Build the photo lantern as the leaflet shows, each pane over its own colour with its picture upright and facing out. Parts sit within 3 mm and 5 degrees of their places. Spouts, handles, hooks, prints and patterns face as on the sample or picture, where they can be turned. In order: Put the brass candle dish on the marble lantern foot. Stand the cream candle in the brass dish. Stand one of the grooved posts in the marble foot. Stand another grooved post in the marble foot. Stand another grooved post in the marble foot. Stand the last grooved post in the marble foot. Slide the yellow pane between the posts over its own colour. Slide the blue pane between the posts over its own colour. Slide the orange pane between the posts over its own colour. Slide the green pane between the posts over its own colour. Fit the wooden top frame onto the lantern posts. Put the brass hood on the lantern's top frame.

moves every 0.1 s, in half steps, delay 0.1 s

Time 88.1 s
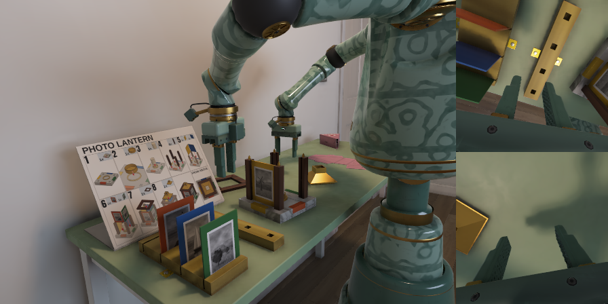C513 R557581564500600500420500560062e612483583 L494556430500600500552500586031e512475365

L482504466500436500500
L482504466500436500500
L482502464498434500500
L482502466500434498500
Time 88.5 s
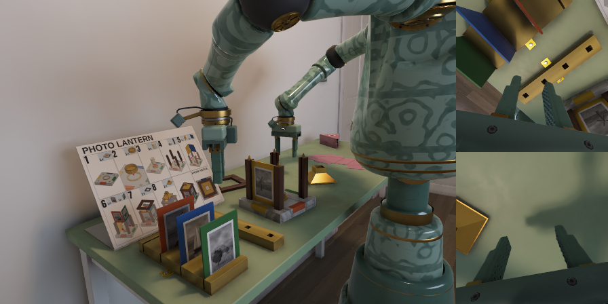C513 R557581564500600500420500560062e612483583 L489557422500600500505500600031e515474360

L482502466500436500500
L482502466500436500500
L482502468500438500500
L483502472500444500500
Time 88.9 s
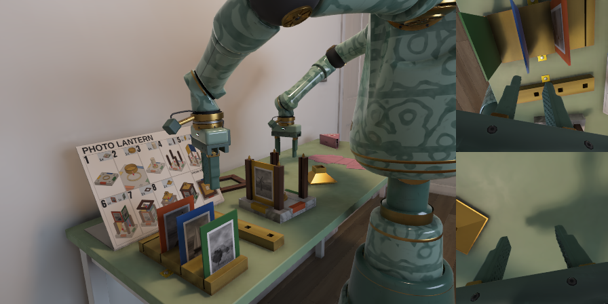C513 R557581564500600500420500560062e612483583 L486558414500600500456500590031e517474356

L487502477500458500500
L492500485500472500500
L497500492500484500500
hold
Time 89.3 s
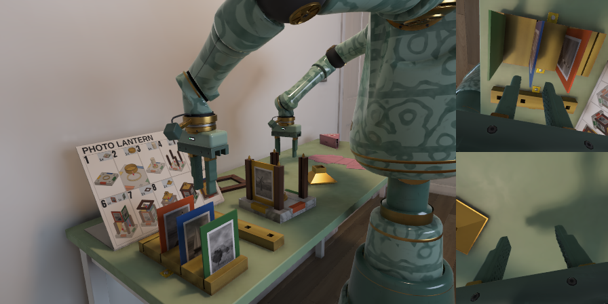C513 R557581564500600500420500560062e612483583 L483558409500600500428500570031e518473354

hold
L500524500
L498548498500498500500
L498552498e490516519
